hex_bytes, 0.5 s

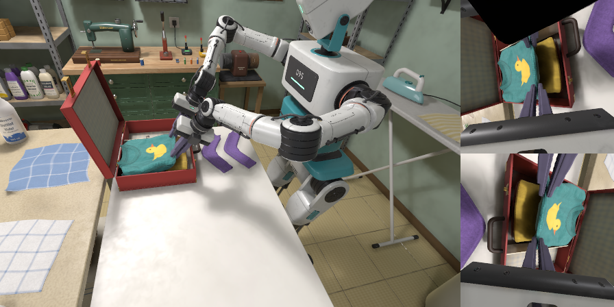R -192 575 809, -49 86 -12, -84 -50 -20, 6. L -162 573 687, -54 83 13, 84 51 20, 6. Base. Camera 681, 4 63 78, 100 -7 0

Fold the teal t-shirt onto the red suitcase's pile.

8056F785C8A87FB7FEF1B7E891684F75F80B7CEF09800800800
